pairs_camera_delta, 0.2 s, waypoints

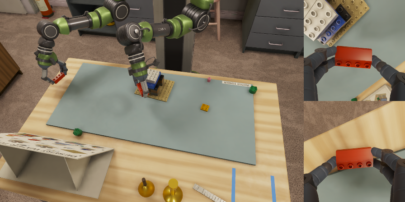R -464 -119 1079, 7 60 80, 51 -71 49, 57, tips 0 -37 145, 12 37 147, -12 37 147. L -41 -51 918, 6 60 80, 36 73 -58, 57, tips 0 36 144, 12 -38 146, -12 -38 147. Base. Camera 816, -6 -60 -80

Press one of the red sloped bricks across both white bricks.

R: position x=+0 y=+0 z=+0 rotation rx=+0.1 ry=+0.0 rz=+0.0 grip=-15 thumb thumb_x=+0 thumb_y=+35 thumb_z=-11 index index_x=+0 index_y=-30 index_z=-8 middle middle_x=+0 middle_y=-30 middle_z=-8 | L: position x=+13 y=-30 z=+7 rotation rx=+0.7 ry=+7.9 rz=+9.6 grip=-14 thumb thumb_x=+0 thumb_y=-35 thumb_z=-12 index index_x=+0 index_y=+30 index_z=-8 middle middle_x=+0 middle_y=+30 middle_z=-8
